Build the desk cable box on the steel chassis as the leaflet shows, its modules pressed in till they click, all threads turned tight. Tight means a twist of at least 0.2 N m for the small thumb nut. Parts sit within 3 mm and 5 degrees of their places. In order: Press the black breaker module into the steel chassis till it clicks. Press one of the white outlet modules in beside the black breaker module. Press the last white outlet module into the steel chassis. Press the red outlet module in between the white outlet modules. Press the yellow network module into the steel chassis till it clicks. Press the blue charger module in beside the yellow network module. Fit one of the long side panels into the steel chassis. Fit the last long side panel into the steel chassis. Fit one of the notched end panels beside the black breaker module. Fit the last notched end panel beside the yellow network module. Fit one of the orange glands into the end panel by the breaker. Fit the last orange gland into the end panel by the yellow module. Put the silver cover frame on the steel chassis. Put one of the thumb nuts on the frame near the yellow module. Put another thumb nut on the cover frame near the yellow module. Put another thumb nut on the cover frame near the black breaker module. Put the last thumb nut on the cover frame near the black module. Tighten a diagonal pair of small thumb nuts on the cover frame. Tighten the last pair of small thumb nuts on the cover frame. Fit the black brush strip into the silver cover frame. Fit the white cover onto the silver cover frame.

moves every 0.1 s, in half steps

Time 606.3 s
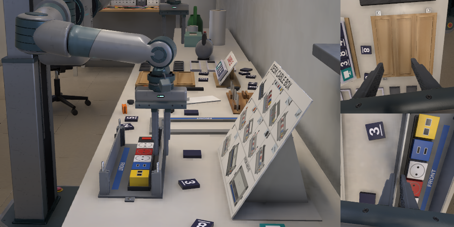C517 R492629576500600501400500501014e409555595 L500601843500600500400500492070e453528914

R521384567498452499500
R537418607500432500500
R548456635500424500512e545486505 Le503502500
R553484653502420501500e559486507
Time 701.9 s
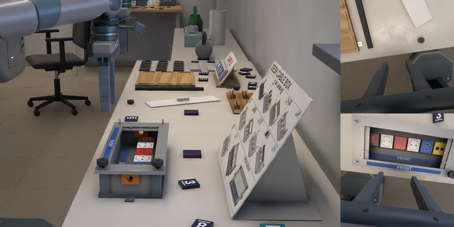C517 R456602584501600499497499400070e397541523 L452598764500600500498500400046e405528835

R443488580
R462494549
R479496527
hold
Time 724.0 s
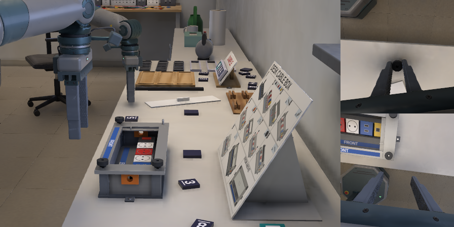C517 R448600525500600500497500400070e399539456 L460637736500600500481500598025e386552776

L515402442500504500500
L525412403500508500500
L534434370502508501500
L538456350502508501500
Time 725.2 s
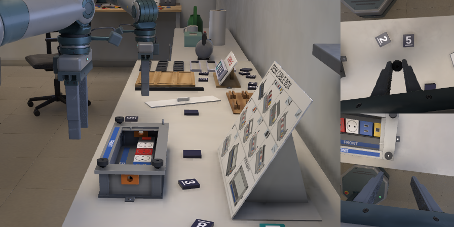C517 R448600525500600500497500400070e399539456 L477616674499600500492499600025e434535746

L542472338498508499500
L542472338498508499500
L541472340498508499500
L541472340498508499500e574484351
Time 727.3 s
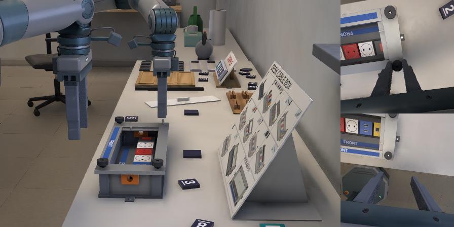C517 R448601525500600500497500400070e399539456 L492618617499600500502500600025e461535695

hold
hold
L498498503
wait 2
L500506503501502498500
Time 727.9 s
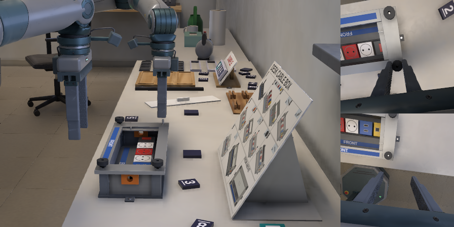C517 R448601525500600500497500400070e399539456 L492618617499600500502500600025e461535695

L503512502
L503520502
L503520502
L500514503
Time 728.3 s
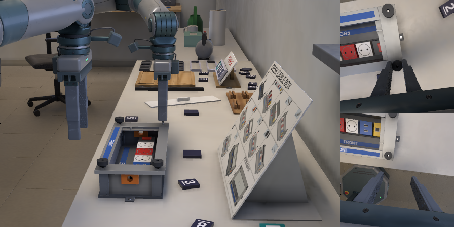C517 R448601525500600500497500400070e399539456 L492620617499600501503499600025e462536695

L499506502498500499500
hold
hold
hold
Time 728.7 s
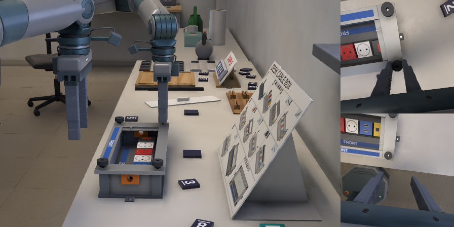C517 R448601525500600500497500400070e399539456 L492621617500600500503500600025e462537695

L499506502
L498512503
hold
hold
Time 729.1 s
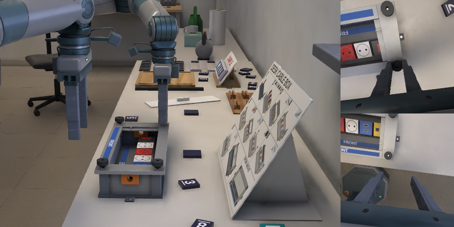C517 R448601525500600500497500400070e399539456 L492623617500600500503500600025e462538695

L498502503
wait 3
L498500503500500500513
hold
hold
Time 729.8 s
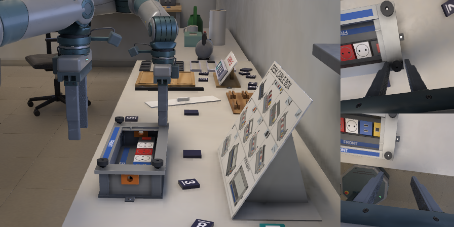C517 R448601525500600500497500400070e399539456 L492623617500600500503500600038e462538695

hold
hold
hold
R503504507500456500467 L497498500500454500500e500490493
R509510511500412500500 L497498500500406500500
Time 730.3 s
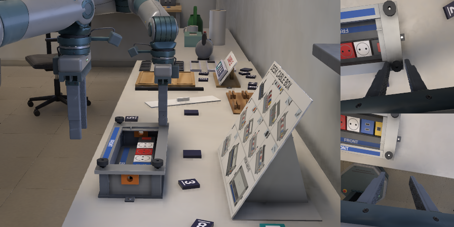C517 R448601525500600500507500400046e399539456 L492623617500600500492500600038e462538695

R514516515500376500500 L499498502500368500500
R516518516500364500500 L499498502500352500500
R516518516500358500500e526510511 L499498502498348499500e497480493
R516516516500356500500e523508509 L499496502498346499500
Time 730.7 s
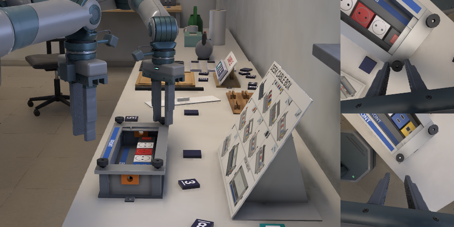C517 R451604527499600500572501431037e403541457 L492623617500600500424500564038e462535694

R514516515500356500500e525506513 L499496502498346499500
R514516515500356500500e525508513 L497496500500344500500
R516518516500356500500 L497498500500346500500
R516518516500356500500 L497498500500346500500
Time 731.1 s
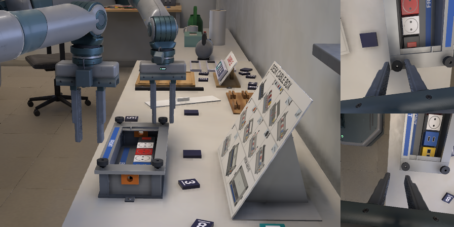C517 R454607529499600500600501502037e407542459 L492623617500600500401500485038e461531693

R516518516502358501500 L499498502498346499500e497474488
R517518514500358500500 L498498503498346499500
R514518515500356500500e520508510 L499498502498346499500
R514520515501356498500 L498498503498344499500
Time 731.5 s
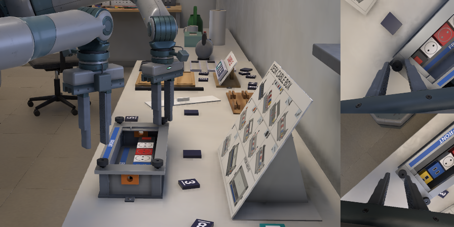C517 R456610531499600499569501572037e410545461 L492623617501600500445500416038e460526691

R512520514501356498500 L498498503500344500500
R513522512500356500500 L497496500500346500500e495472479
R509522511500356500500 L497498500500346500500
R510524510500356500500e516514509 L499498502498346499500
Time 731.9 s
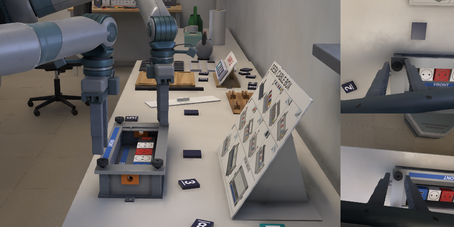C517 R459614533499600500497500600037e413547462 L492623617501600500526500404038e459521688

R507526507500358500500e511514505 L499498502498346499500
R504528505501368498500e508512503 L498498503498346499500e491464471
R499532504500404500500 L498496503500352500500
R499534502500444500500 L498496503499362502500
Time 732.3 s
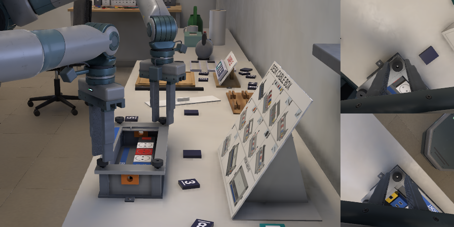C517 R459618534500600500440500580037e414549463 L492623617501600500584499446038e458515685

R499528502 L499496502499396502500
R499520502 L499498502500434500500
L499498502500468500500
hold
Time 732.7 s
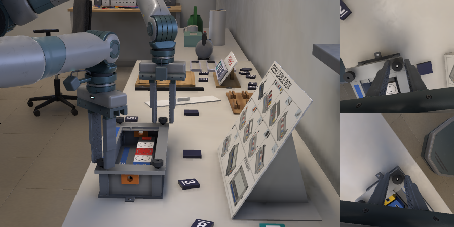C517 R460622534500600500432500573037e414551463 L492623617500600500599500490038e457512682

hold
R498498503
hold
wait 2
R499498502500500500463 L498498503500500500462
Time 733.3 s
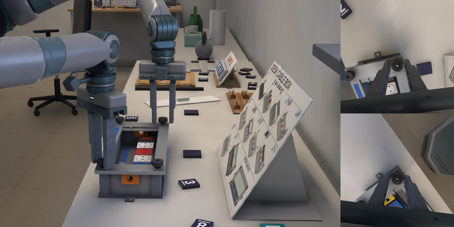C517 R459623534500600500432500573037e414551463 L492623617500600500600500491038e457512682

hold
L499498502
hold
R499498502500508500500 L499498502500508500500
R499498502500548500500 L497498500500546500500
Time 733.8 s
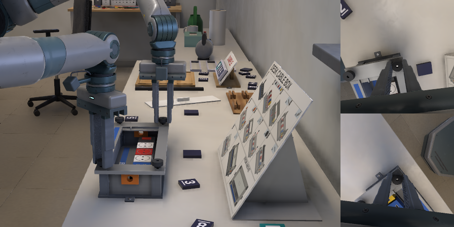C517 R459623534500600500432500573026e414551463 L492623617500600500600500491026e457512682

R499498502498594499500 L497498500500592500500
R499498502498632499500e503500502 L497498500500628500500
R499498502498648499500 L497498500500646500500e513540524
R499498502500654497500 L497498500500652500500
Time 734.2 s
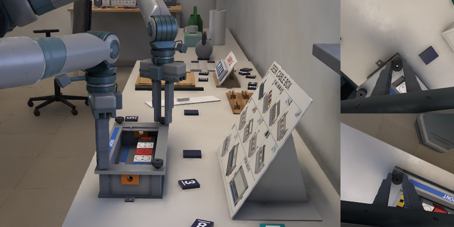C517 R460623534500600500485500599026e414551463 L492623617500600501578500438026e458517685

R498498503500656497500 L497500500500654500500
R498498503498658499500 L497500500500654500500
R498498503500658500500e503502502 L497500500500654500500
R498498503500658500500 L497500500500654500500e508536513
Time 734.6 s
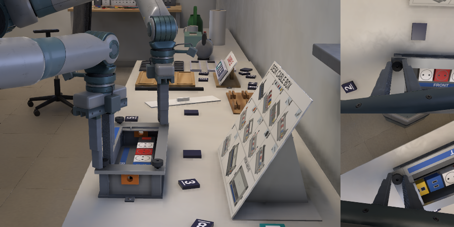C517 R460623534500600499565500576026e414551463 L492623617501600500506500400026e459522689

R499498504500658500500 L497500500502654501500
R499498504501658498500 L497500500502654501500
R499498504501658498500 L497500500502654501500
R499498504501658498500e502502501 L497500500500654500500
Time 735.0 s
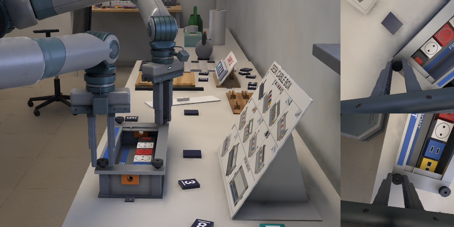C517 R459623534500600500600500500026e414551463 L492623617501600501430501429026e460527691

R499498504501658498500 L497500500500654500500
R499498504501658498500 L499500502500654500500
R499498504501656498500e503498502 L499500502500654500500e504526505
R500498503498656499500 L499500502500654500500
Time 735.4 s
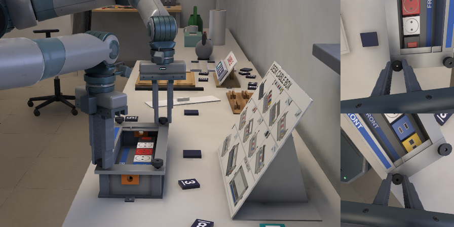C517 R459623534500600500565500424026e414551462 L492623617501600500400501505026e461532693

R500498503498656499500 L499500502502654501500
R500498503498658499500 L499500502502654501500
R500498503500658497500e503500502 L499500502502654501500e503522502
R500498503500658497500 L499500502502654501500
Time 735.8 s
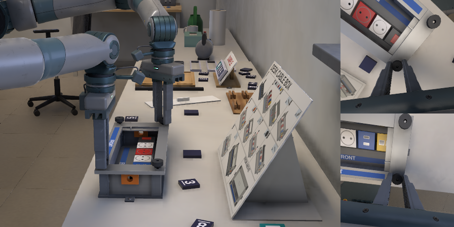C517 R459623534499600500485500401026e414551462 L492623617501600500437500578026e461535694

R500498503498658499500 L499500502502654501500
R500498503498658499500e505498503 L499500502502654501500e503518500
R500498503500658500500 L499500502500656500500
R500498503498658499500 L499500502500656500500
